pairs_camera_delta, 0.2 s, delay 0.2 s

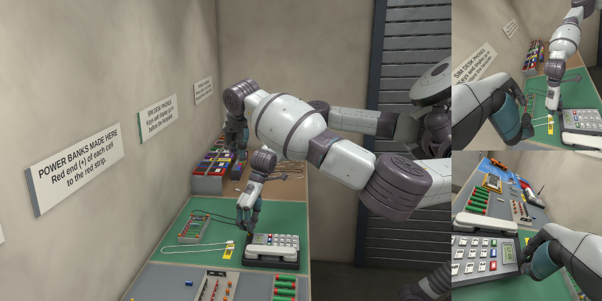R 94 288 1374, 5 95 31, -69 26 -67, 5, tips 22 46 153, 34 70 155, 9 72 155. L 38 27 1167, 4 95 31, 31 28 -91, 10, tips 24 -37 133, 26 -80 136, 9 -55 93. Base. Camera 773, -4 -95 -31

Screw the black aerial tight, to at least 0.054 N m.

R: position x=+1 y=+1 z=+2 rotation rx=+1.8 ry=+26.8 rz=+9.0 grip=-5 thumb thumb_x=+1 thumb_y=+8 thumb_z=-2 index index_x=-2 index_y=-6 index_z=-2 middle middle_x=+0 middle_y=-6 middle_z=-2 | L: position x=+0 y=+0 z=+1 rotation rx=-0.1 ry=+0.0 rz=+0.0 thumb thumb_x=+0 thumb_y=+0 thumb_z=+0 index index_x=+0 index_y=+0 index_z=+0 middle middle_x=+0 middle_y=+0 middle_z=+0 | base forward=+0 left=+0 turn_left=+0.0
